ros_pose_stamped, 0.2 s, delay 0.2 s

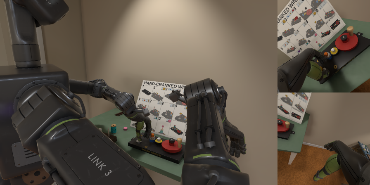R 433 -333 967, -1 0 -100, 100 1 -1, 96, tips 15 -12 123, 21 106 124, 4 106 125, -13 107 122, -28 104 102. L 437 44 856, -1 0 -100, -96 -28 1, 28, tips 15 -26 124, 24 -68 126, 6 -69 125, -9 -40 66, -21 -39 60. Base. Camera 17 -590 1264, 52 82 -24, 85 -53 -1
right_pose: {position: {x: 0.4329, y: -0.3335, z: 0.9669}, orientation: {x: -0.705, y: -0.709, z: 0.001, w: 0.004}}
right_gripper: {position: 0.0960}
right_thumb: {thumb_x: 0.0150, thumb_y: -0.0121, thumb_z: 0.1231}
right_index: {index_x: 0.0211, index_y: 0.1057, index_z: 0.1242}
right_middle: {middle_x: 0.0040, middle_y: 0.1064, middle_z: 0.1253}
right_ring: {ring_x: -0.0125, ring_y: 0.1067, ring_z: 0.1216}
right_little: {little_x: -0.0281, little_y: 0.1044, little_z: 0.1022}
left_pose: {position: {x: 0.4371, y: 0.0439, z: 0.8560}, orientation: {x: 0.800, y: -0.599, z: -0.004, w: 0.000}}
left_gripper: {position: 0.0279}
left_thumb: {thumb_x: 0.0151, thumb_y: -0.0255, thumb_z: 0.1241}
left_index: {index_x: 0.0242, index_y: -0.0678, index_z: 0.1256}
left_middle: {middle_x: 0.0063, middle_y: -0.0689, middle_z: 0.1255}
left_ring: {ring_x: -0.0094, ring_y: -0.0399, ring_z: 0.0663}
left_little: {little_x: -0.0209, little_y: -0.0394, little_z: 0.0599}
base: {forward: 0.0000, left: 0.0000, turn_left: 0.000}

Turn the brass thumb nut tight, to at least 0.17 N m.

right_pose: {position: {x: 0.4327, y: -0.3321, z: 0.9675}, orientation: {x: -0.705, y: -0.709, z: 0.002, w: 0.003}}
right_thumb: {thumb_x: 0.0149, thumb_y: -0.0120, thumb_z: 0.1231}
right_index: {index_x: 0.0211, index_y: 0.1056, index_z: 0.1243}
right_ring: {ring_x: -0.0126, ring_y: 0.1067, ring_z: 0.1216}
right_little: {little_x: -0.0282, little_y: 0.1043, little_z: 0.1022}
left_pose: {position: {x: 0.4394, y: 0.0890, z: 0.8560}, orientation: {x: 0.801, y: -0.599, z: -0.003, w: 0.001}}
left_gripper: {position: 0.0282}
left_thumb: {thumb_x: 0.0152, thumb_y: -0.0253, thumb_z: 0.1241}
left_index: {index_x: 0.0242, index_y: -0.0688, index_z: 0.1256}
left_middle: {middle_x: 0.0062, middle_y: -0.0687, middle_z: 0.1251}
left_ring: {ring_x: -0.0095, ring_y: -0.0398, ring_z: 0.0663}
left_little: {little_x: -0.0207, little_y: -0.0394, little_z: 0.0599}
base: {forward: -0.0002, left: -0.0002, turn_left: 0.000}
